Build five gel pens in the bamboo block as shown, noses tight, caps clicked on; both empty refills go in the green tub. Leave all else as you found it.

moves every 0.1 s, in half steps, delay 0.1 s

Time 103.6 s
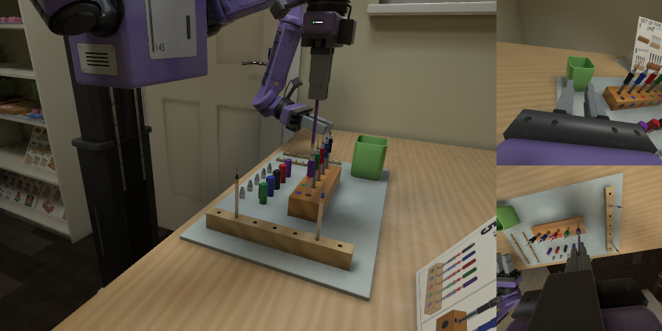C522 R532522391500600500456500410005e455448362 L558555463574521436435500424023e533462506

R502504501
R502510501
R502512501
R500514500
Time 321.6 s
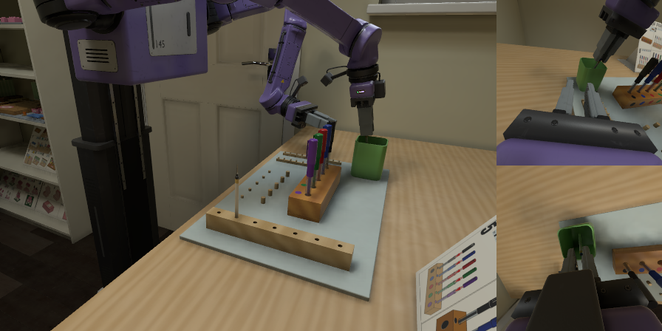C522 R577552443526597505458515410015e489470412 L563555472573521435433500426024e536463526

R500502500500500500500
hold
hold
hold
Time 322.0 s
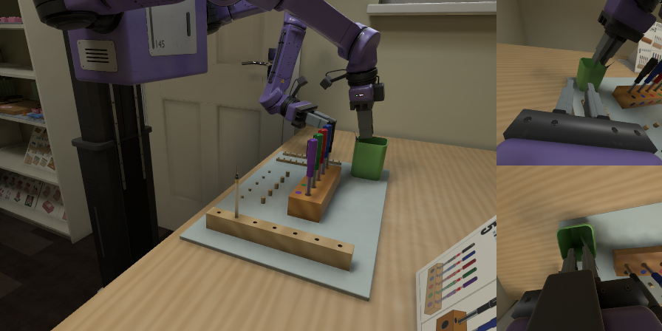C522 R577553443526597505458515410015e489471412 L563555472573520434433500426024e536463526

hold
hold
hold
R498480499
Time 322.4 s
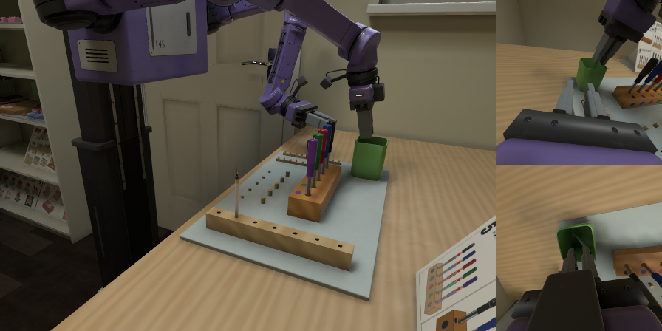C522 R577553443526597505458515410015e489471412 L563555472573520434433500426024e536463526

R498456499
R498422499
R495400497
R477394481500500503500
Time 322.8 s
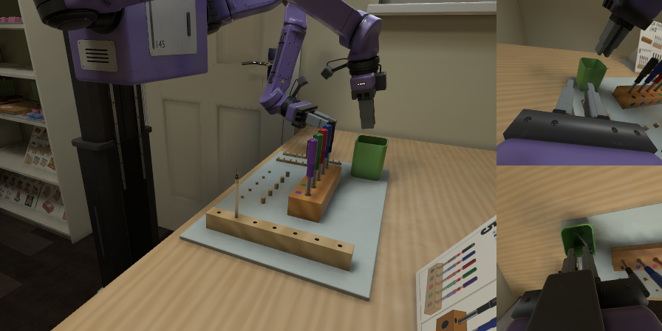C522 R577545443526596505458515410015e488467411 L563555472573520434433500426024e536463526

R456404461499500504500e468416448
R431438438499500509500
R412470423499500509500
R402494413499500512500
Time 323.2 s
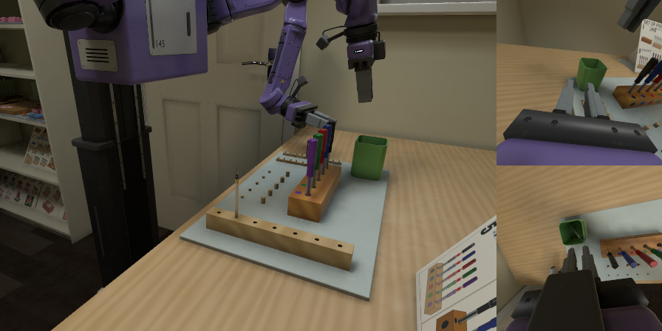C522 R569530436524597504458514410015e483452404 L563555472573520434433500426024e536463526

R399504411499500512503
R399506414499500512500e441454424
R399508414497500510500e437462426
R399508414497500510500
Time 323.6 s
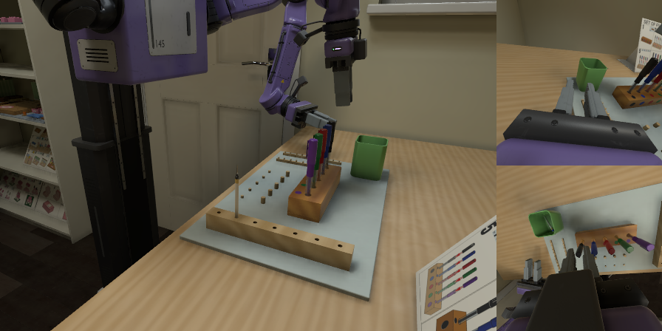C522 R551530420518598503457511410018e473441390 L563555472573520434433500426024e536463525

R399508411496500512500
R399508411498500513500
R399508411499500512500e428484436
R401508412499500512500e425488437
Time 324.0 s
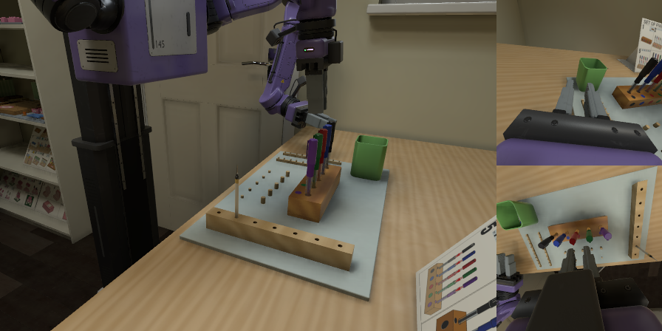C522 R534531405513599502457507410018e461435379 L563555472573520434433500426024e536463526

R401508412499500512500e421492439
R398508412497500510500e421496446
R398510412497500510503e416500450
R398508412496500512500e413504453
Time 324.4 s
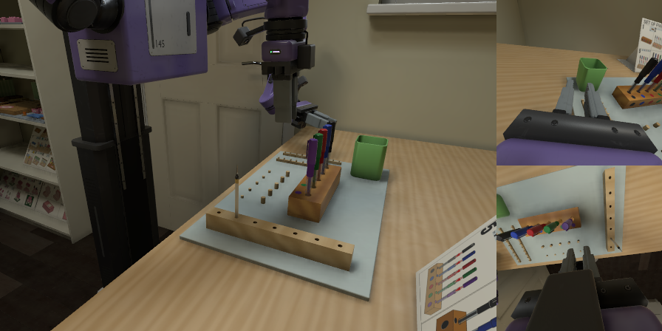C522 R516532390507600502457505410018e447433368 L563555472573520434433500426024e536463525

R403512416499500512500
R417532426497500510500
R436556445
R463564466498500506500
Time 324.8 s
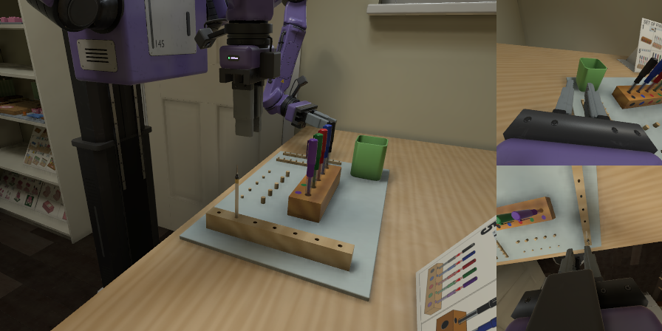C522 R500535376502600501457502410021e432434360 L562555472573520434433500426024e536463525

R485556487e516520487
R497534498e516514494
Re508506496
hold
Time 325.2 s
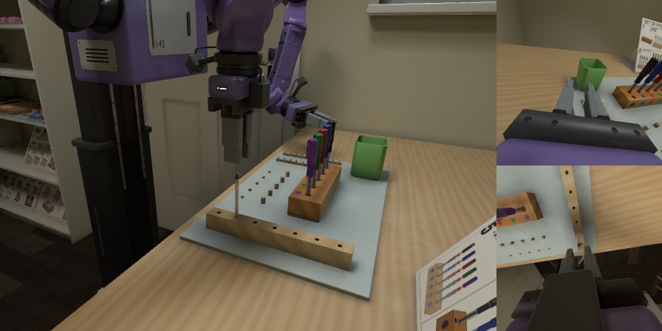C522 R497544373500600500457500410021e433438357 L563555472573521435433500426024e536463526

hold
L500500500
R500502500
R500512500
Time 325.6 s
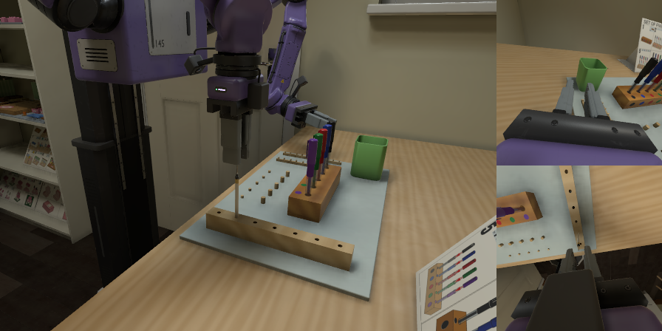C522 R497545373500600500457500410021e433438357 L563555472573520434433500426024e536463525

R499524502
R499536502
R499542502
R500540500
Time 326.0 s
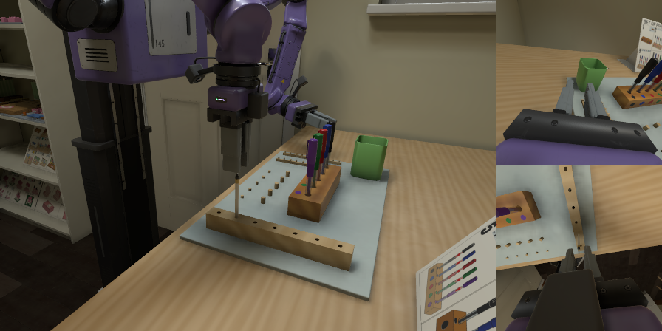C522 R497549373500600500457500410021e435439357 L563555472573520434433500426024e536463525

R499534502e516518494
R499520502
hold
hold
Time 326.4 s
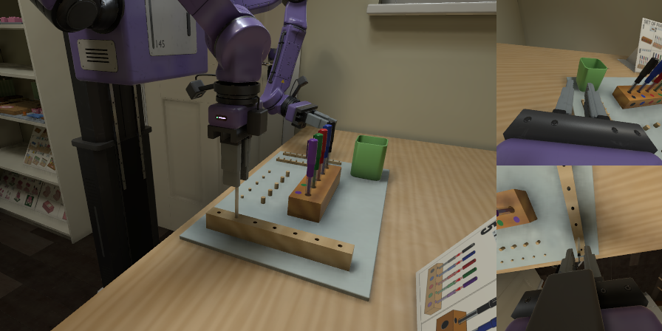C522 R497555373500600500457500410021e438442356 L563555472573521434433500426024e536463525

R498500499500500500479
hold
hold
R500500500
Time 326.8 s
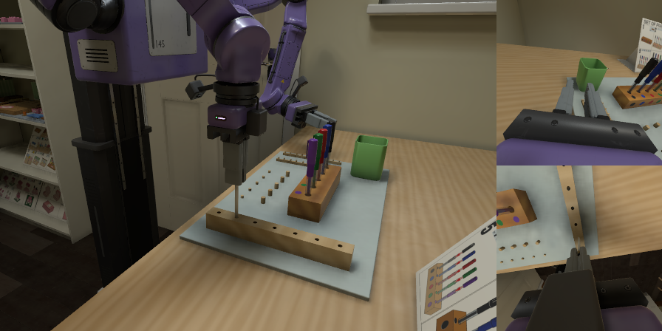C522 R497555373500600500457500410005e438442356 L563555472573520434433500426024e536463525

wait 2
R500478500
R502454501
R507418505
R513396512500500497500e454464514
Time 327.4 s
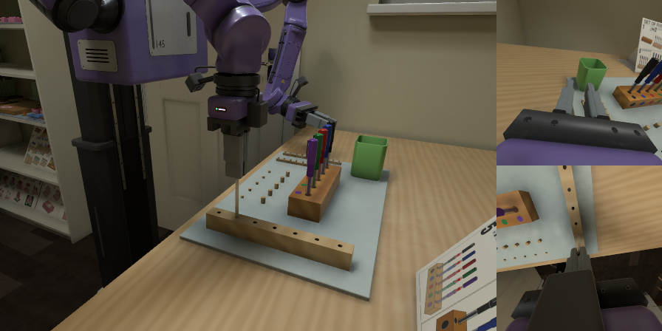C522 R497550373500600500457500410005e436440357 L563555472573521434433500426024e536463526

R532386528500500493500e464464519
R553390543503500490500e483468524
R568398556502500487500e505468531
R577404560503500485500
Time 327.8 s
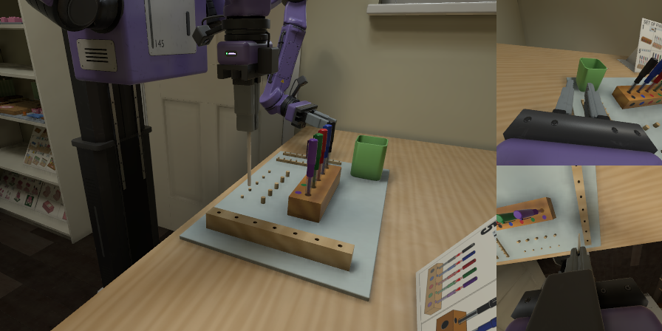C522 R503531378505600501457503410005e430434360 L562555472573520434433500426024e536463525

R582414568503500485500
R587426572503500485500
R594444579504500488500e561484546
R600460584503500490500e576494549
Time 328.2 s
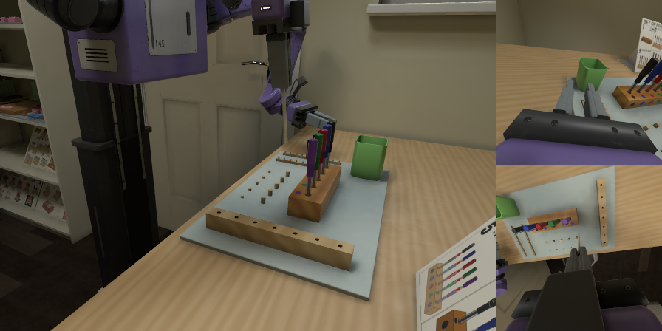C522 R517516390513599502457507410005e435428367 L563555472573520435433500426024e536463525

R605480587501500491500e588504553
R605496587501500491500
R605504587503500492500
R605506587503500492500
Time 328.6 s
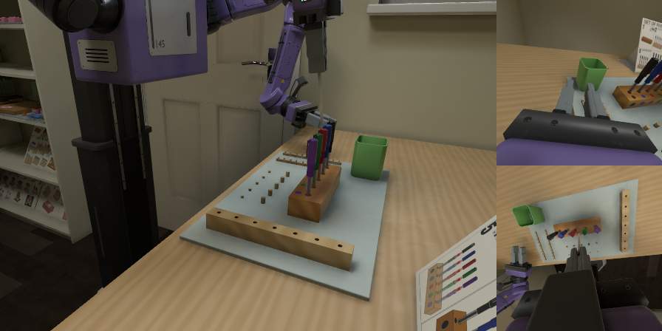C522 R536512405517598503457510410005e450428376 L563555472573521435433500426024e536463525

R605506587503500492500
R605508587501500491500e585542570
R605508587e581552572
R605508587500500493500e580562577
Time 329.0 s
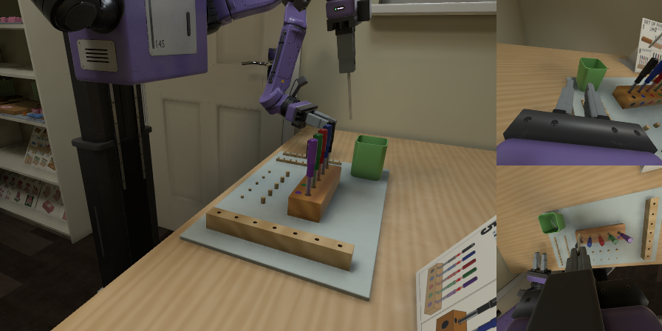C522 R554513421521598504458512410005e466433389 L563555472573521435433500426024e536463525

R606508585500500493500
R601516582501500491500
R580544567
R556572545
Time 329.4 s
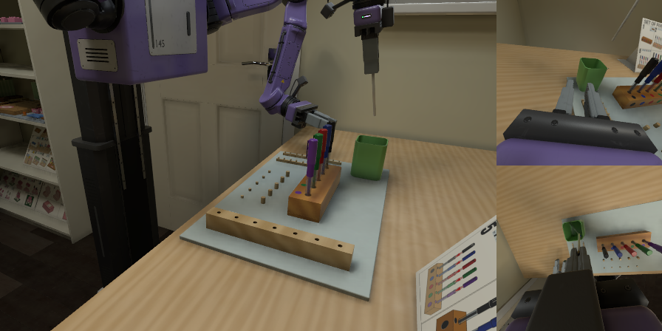C522 R572515436523597505458514410005e480446404 L563555472573521435433500426024e536463525

R531580522
R514566505
R504538498
hold
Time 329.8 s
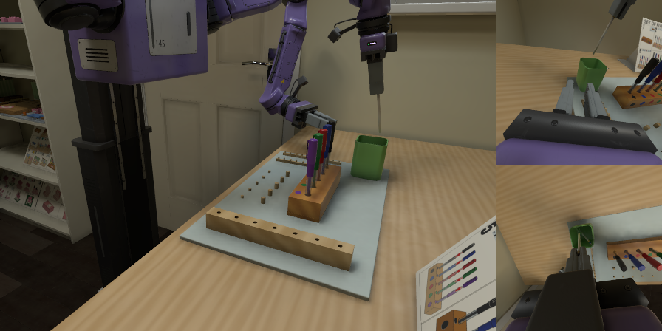C522 R578527441525597505458515410005e486458411 L563555472573521435433500426024e536463525

hold
hold
hold
R498518499
R498536499
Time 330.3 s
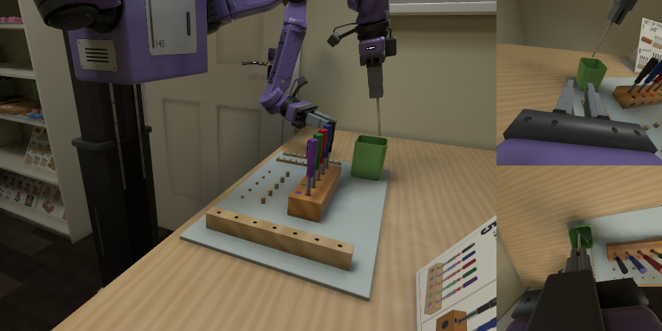C522 R578528440525597505459515410005e486458411 L563555472573520434433500426024e536463525

R498560499
R501572498
R500580500
R500578500e508542499
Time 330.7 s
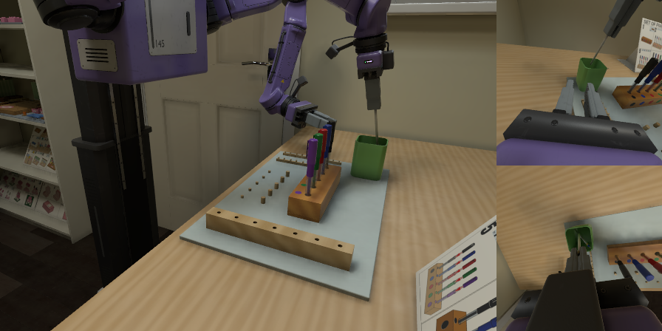C522 R577537440525597505458515410005e487462411 L563555472573520434433500426024e536463525

R500566500
R500550500500500497510
R500528500
hold
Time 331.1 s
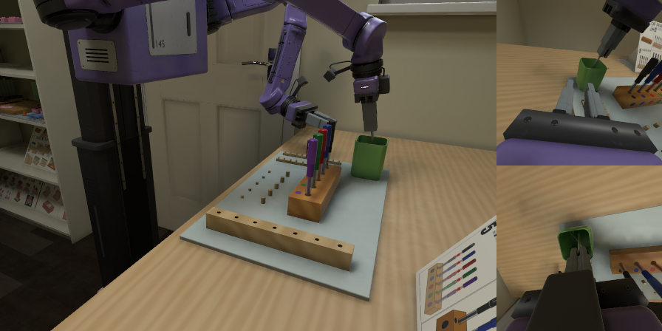C522 R578549440525597505458515410009e489469411 L563555472573521434433500426024e536463525

R500502500500500500500
hold
hold
R498500499
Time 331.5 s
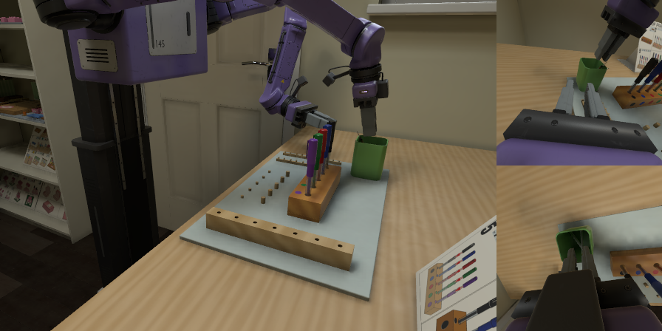C522 R578551440526597505459515410015e489470412 L563555472573520434433500426024e536463525

hold
hold
hold
R500482500
R500462500
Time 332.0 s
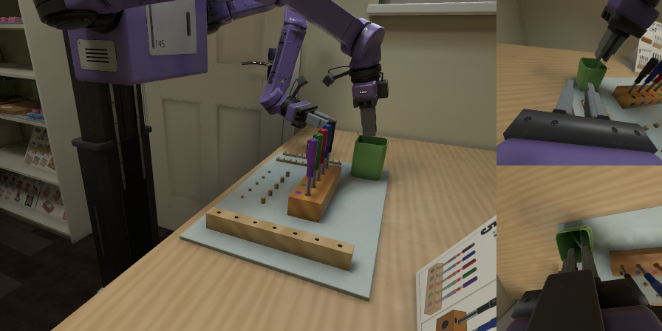C522 R577551440526597505459515410015e489469412 L563555472573520434433500426024e536463525

R500430500
R494412501499500502507
R478398497498500506500
R454402492498500513518
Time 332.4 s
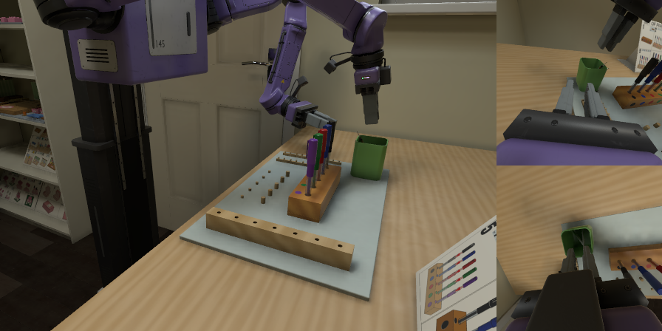C522 R577541440526597504459515410022e488463411 L563555472573520434433500426024e536463525

R424420485498500520500e468424465
R401444484496500527515e463428462
R388464482496500529500e463436462
R392474482495500528506e465446470
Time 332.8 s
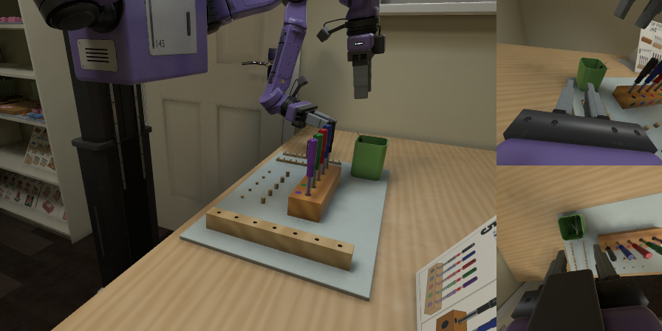C522 R566526438516599503457510410055e482450406 L563555472573520434433500426024e536463525

R413482485495500524500
R438488490497500518500
R466494493499500512500
hold
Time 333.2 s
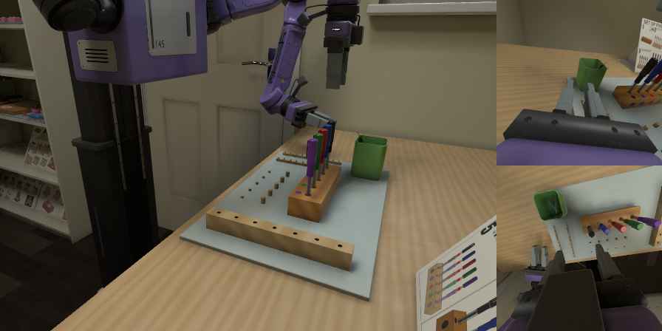C522 R550522436503600500457501410061e477442402 L563555472573520434433500426024e536463526

hold
hold
R499502502
hold
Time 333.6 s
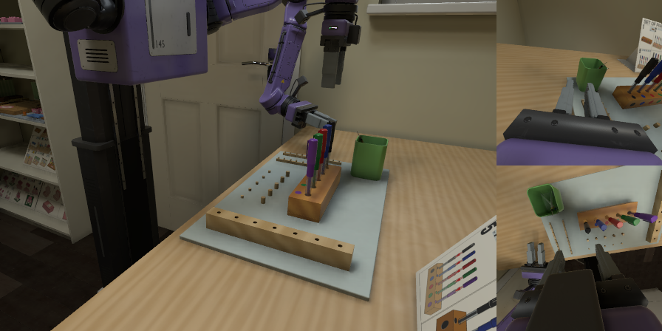C522 R549522435500600500457500410061e476441401 L563555472573521434433500426024e536463526

hold
hold
hold
hold
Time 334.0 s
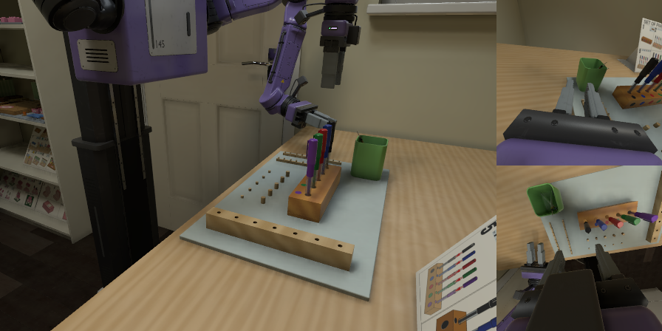C522 R548522435500600500457500410061e476441401 L563555472573520434433500426024e536463526

hold
hold
hold
hold
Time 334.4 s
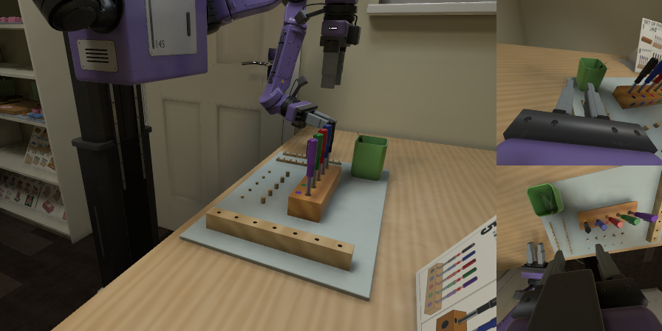C522 R548522435500600500457500410061e476441401 L563555472573520434433500426024e536463526

done
